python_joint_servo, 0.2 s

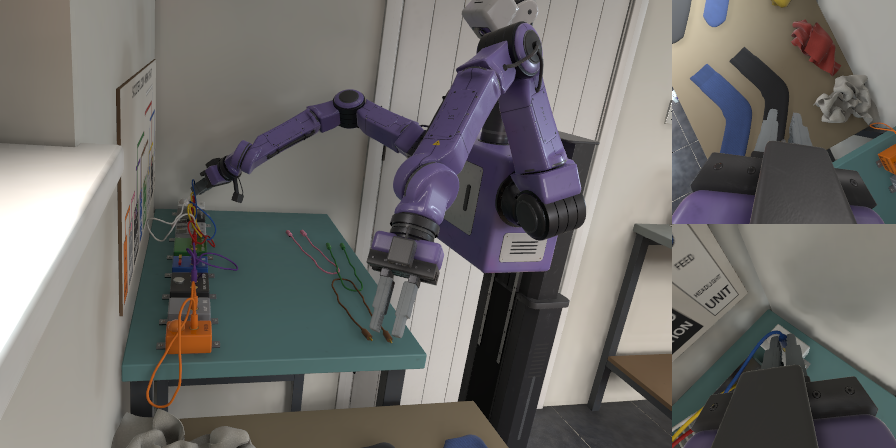R joints 124 58 30 87 -115 -60 113, 637 -553 902, 55 -57 -61, -72 -69 0, 10. L joints 162 -15 -27 124 16 -21 28, 466 445 993, 34 42 -84, 77 -64 -1, 20. Torso joints 685. Base. Camera 777 1058 1349, -32 -90 -31, -95 30 11
right.servo_j([2.167, 1.009, 0.528, 1.518, -2.004, -1.044, 1.979])
right.gripper.move(0.010)
left.servo_j([2.834, -0.253, -0.475, 2.157, 0.278, -0.363, 0.493])
left.gripper.move(0.020)
torso.move(0.685)
base.move(0.000, 0.000, 0.000)

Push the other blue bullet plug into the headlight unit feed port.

right.servo_j([2.145, 0.999, 0.526, 1.507, -2.022, -1.033, 2.005])
right.gripper.move(0.000)
